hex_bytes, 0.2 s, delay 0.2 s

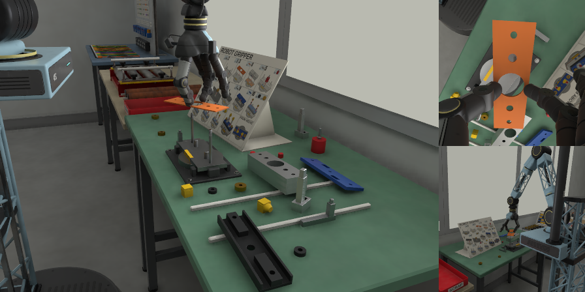R -62 243 999, 0 100 -1, 61 1 79, 33, tips 0 -27 176, 30 98 175, 0 29 178, -30 95 176. Base. Camera 423, 0 36 93, 100 -1 0

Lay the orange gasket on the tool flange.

7167B286880A800A56E1D800800800800800800800800800800800800800800800
